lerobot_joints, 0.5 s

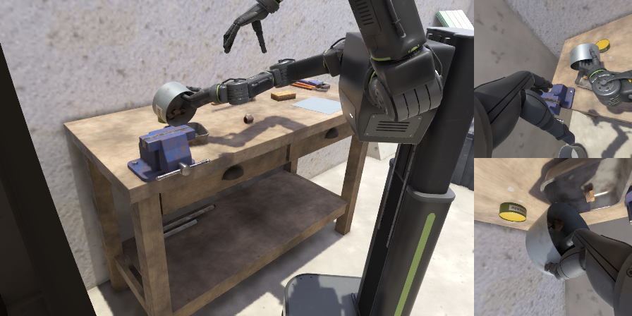R joints 61 47 -76 112 -12 -78 -54, 618 -246 1040, 74 -58 33, 60 35 -72, 0, tips 12 34 103, 18 43 105, 4 43 104, -10 47 102, -21 51 91. L joints 153 6 -111 104 112 -68 89, 405 -73 1207, 0 0 -100, -100 0 0, 81, tips 13 10 103, 18 -89 104, 3 -90 105, -11 -90 102, -24 -88 86. Torso joints 719. Camera 350 855 1342, 7 -89 -45, -100 -9 1
{"right_j1.pos": 60.6, "right_j2.pos": 46.8, "right_j3.pos": -76.1, "right_j4.pos": 112.4, "right_j5.pos": -11.6, "right_j6.pos": -78.2, "right_j7.pos": -54.1, "right_grip.pos": 0, "right_thumb_x.pos": 12.5, "right_thumb_y.pos": 33.5, "right_thumb_z.pos": 103.3, "right_index_x.pos": 17.9, "right_index_y.pos": 43.0, "right_index_z.pos": 104.7, "right_middle_x.pos": 3.7, "right_middle_y.pos": 42.6, "right_middle_z.pos": 103.5, "right_ring_x.pos": -10.1, "right_ring_y.pos": 46.5, "right_ring_z.pos": 102.1, "right_little_x.pos": -20.7, "right_little_y.pos": 50.7, "right_little_z.pos": 90.8, "left_j1.pos": 152.8, "left_j2.pos": 5.8, "left_j3.pos": -111.0, "left_j4.pos": 104.5, "left_j5.pos": 112.1, "left_j6.pos": -67.6, "left_j7.pos": 89.4, "left_grip.pos": 100, "left_thumb_x.pos": 12.6, "left_thumb_y.pos": 10.3, "left_thumb_z.pos": 103.3, "left_index_x.pos": 17.7, "left_index_y.pos": -89.0, "left_index_z.pos": 104.3, "left_middle_x.pos": 3.3, "left_middle_y.pos": -89.5, "left_middle_z.pos": 105.3, "left_ring_x.pos": -10.5, "left_ring_y.pos": -90.1, "left_ring_z.pos": 102.1, "left_little_x.pos": -23.6, "left_little_y.pos": -87.9, "left_little_z.pos": 85.7, "t1.pos": 718.7}

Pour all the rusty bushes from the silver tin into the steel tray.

{"right_j1.pos": 51.8, "right_j2.pos": 43.8, "right_j3.pos": -75.8, "right_j4.pos": 112.1, "right_j5.pos": -34.6, "right_j6.pos": -81.1, "right_j7.pos": -54.4, "right_grip.pos": 0, "right_thumb_x.pos": 13.0, "right_thumb_y.pos": 67.1, "right_thumb_z.pos": 81.8, "right_index_x.pos": 14.9, "right_index_y.pos": 18.9, "right_index_z.pos": 90.7, "right_middle_x.pos": 3.7, "right_middle_y.pos": 34.6, "right_middle_z.pos": 99.5, "right_ring_x.pos": -9.6, "right_ring_y.pos": 39.7, "right_ring_z.pos": 99.4, "right_little_x.pos": -20.6, "right_little_y.pos": 50.1, "right_little_z.pos": 90.7, "left_j1.pos": 152.7, "left_j2.pos": 5.7, "left_j3.pos": -111.0, "left_j4.pos": 104.4, "left_j5.pos": 112.1, "left_j6.pos": -67.6, "left_j7.pos": 89.4, "left_grip.pos": 100, "left_thumb_x.pos": 12.6, "left_thumb_y.pos": 10.3, "left_thumb_z.pos": 103.3, "left_index_x.pos": 17.7, "left_index_y.pos": -89.0, "left_index_z.pos": 104.3, "left_middle_x.pos": 3.3, "left_middle_y.pos": -89.5, "left_middle_z.pos": 105.3, "left_ring_x.pos": -10.5, "left_ring_y.pos": -90.1, "left_ring_z.pos": 102.1, "left_little_x.pos": -23.6, "left_little_y.pos": -87.9, "left_little_z.pos": 85.7, "t1.pos": 718.7}
